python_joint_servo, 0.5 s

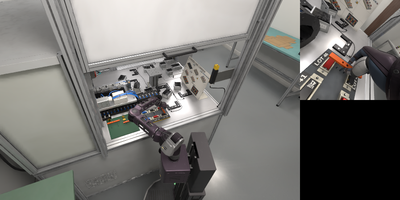R joints 98 36 94 99 -112 -45 36, 52 -633 71, 1 -9 -100, -94 -33 2, 3, tips 13 28 104, 13 49 105, 6 38 53, -9 35 47, -18 35 43. Torso joints 604. Base. Camera 200 480 1252, -2 -72 -69, -100 3 0
arm.servo_j([1.717, 0.634, 1.635, 1.731, -1.963, -0.780, 0.620])
arm.gripper.move(0.003)
arm.move_thumb(0.013, 0.028, 0.104)
arm.move_index(0.013, 0.049, 0.105)
arm.move_middle(0.006, 0.038, 0.053)
arm.move_ring(-0.009, 0.035, 0.047)
arm.move_little(-0.018, 0.035, 0.043)
torso.move(0.604)
base.move(0.000, 0.000, 0.000)

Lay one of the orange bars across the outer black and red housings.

arm.servo_j([1.708, 0.640, 1.646, 1.724, -1.964, -0.782, 0.629])
arm.gripper.move(0.001)
arm.move_thumb(0.015, 0.043, 0.099)
arm.move_index(0.016, 0.034, 0.099)
arm.move_little(-0.018, 0.036, 0.043)
